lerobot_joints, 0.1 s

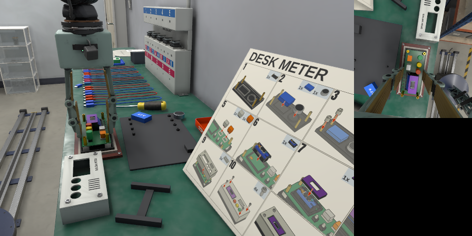R joints -21 41 112 0 27 60, 698 250 48, 0 0 -100, -64 -77 0, 67. Torso joints 146. Base. Camera 1214 -178 346, -48 79 -40, 85 52 1
{"j1.pos": -20.6, "j2.pos": 41.1, "j3.pos": 111.9, "j4.pos": -0.1, "j5.pos": 27.1, "j6.pos": 60.2, "grip.pos": 38, "t1.pos": 146.2, "forward.pos": 0.0, "left.pos": 0.0, "turn_left.pos": 0.0}

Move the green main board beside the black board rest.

{"j1.pos": -20.6, "j2.pos": 40.6, "j3.pos": 111.9, "j4.pos": -0.1, "j5.pos": 27.7, "j6.pos": 60.2, "grip.pos": 36, "t1.pos": 146.2, "forward.pos": 0.1, "left.pos": 0.0, "turn_left.pos": 0.0}
